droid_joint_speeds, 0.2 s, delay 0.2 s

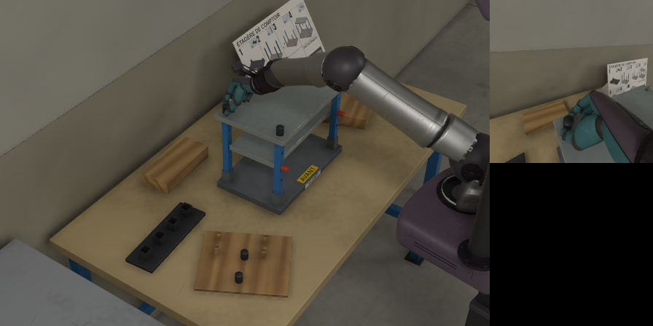R joints -22 63 -37 71 86 20 -16, 789 47 290, 27 42 -87, 83 -55 0, 10, tips 19 29 124, 17 63 125, 6 45 63, -10 43 56, -22 42 51. Torso joints 830. Base. Camera -488 1313 1564, 53 -56 -63, -72 -69 0

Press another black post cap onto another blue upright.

[-0.04, -0.06, -0.06, 0.01, -0.11, 0.05, 0.13, 0.76, -0.002, 0.005, -0.001, -0.002, -0.008, -0.002, 0.000, -0.004, 0.016, 0.000, -0.007, 0.002, 0.004, -0.013, 0.022, 0.001, 0.000, 0.000, 0.00]
